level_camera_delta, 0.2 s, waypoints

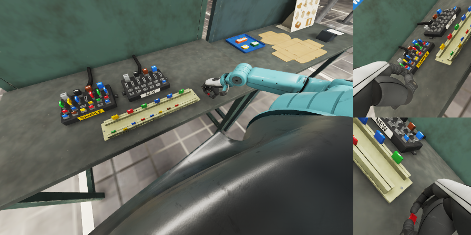R 182 501 474, 0 100 0, -62 0 79, 7, tips 18 31 107, 18 61 108, 6 45 63. L -428 290 -7, 0 100 0, 21 0 -98, 0, tips 33 -78 95, 29 -110 121, 6 -40 64. Base. Camera 527, 0 84 54, 100 0 0

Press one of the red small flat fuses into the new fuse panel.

R500500500500500500493t500503499i501496498m500500500 L500500500t500500500i500501500m500500500
